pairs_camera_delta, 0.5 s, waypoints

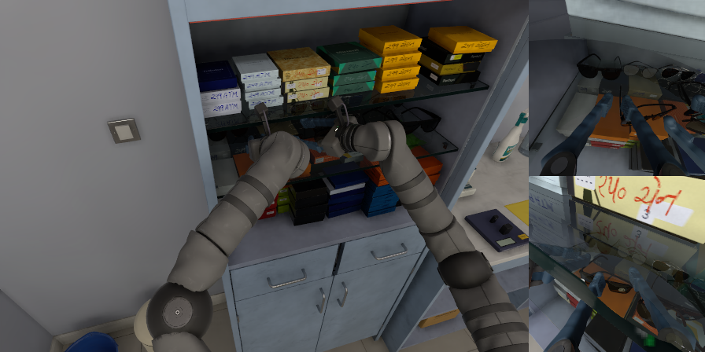R 98 -123 842, -62 -19 76, 60 -75 30, 48. L -18 -97 847, -24 -22 95, 96 -18 20, 17. Camera 548, -1 -76 -65

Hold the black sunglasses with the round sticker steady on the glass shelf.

R: position x=+6 y=+2 z=-6 rotation rx=-0.1 ry=+0.0 rz=-0.1 | L: position x=+6 y=-2 z=+27 rotation rx=+1.5 ry=-6.0 rz=-4.6
